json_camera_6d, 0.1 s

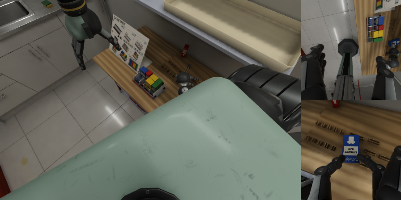R 250 -168 857, 26 -21 94, 92 36 -18, 27, tips 0 -23 145, 23 102 130, 0 22 147, -23 102 129. L -191 -173 422, 0 41 91, 86 -47 21, 126, tips 0 76 145, 23 -74 147, 0 -74 147, -23 -74 147. Base. Head -31 66. Camera 818, 0 -40 -91
{"right": {"position": [0.250, -0.168, 0.857], "rotation": [0.298, -0.911, -0.285, 0.918, 0.356, -0.177], "gripper": 0.027, "thumb": [0.000, -0.023, 0.145], "index": [0.023, 0.102, 0.130], "middle": [0.000, 0.022, 0.147], "ring": [-0.023, 0.102, 0.129]}, "left": {"position": [-0.191, -0.173, 0.422], "rotation": [-0.517, -0.782, 0.349, 0.856, -0.472, 0.211], "gripper": 0.126, "thumb": [0.000, 0.076, 0.145], "index": [0.023, -0.074, 0.147], "middle": [0.000, -0.074, 0.147], "ring": [-0.023, -0.074, 0.147]}, "base": [0.000, 0.000, 0.000], "head": [-0.543, 1.151]}

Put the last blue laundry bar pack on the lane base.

{"right": {"position": [0.251, -0.173, 0.870], "rotation": [0.358, -0.882, -0.307, 0.876, 0.431, -0.216], "gripper": 0.049, "thumb": [0.000, -0.036, 0.145], "index": [0.023, 0.103, 0.129], "middle": [0.000, 0.034, 0.147], "ring": [-0.023, 0.103, 0.130]}, "left": {"position": [-0.191, -0.172, 0.422], "rotation": [-0.517, -0.782, 0.349, 0.856, -0.471, 0.211], "gripper": 0.126, "thumb": [0.000, 0.076, 0.145], "index": [0.023, -0.074, 0.147], "middle": [0.000, -0.074, 0.147], "ring": [-0.023, -0.074, 0.147]}, "base": [0.000, 0.000, 0.000], "head": [-0.542, 1.150]}
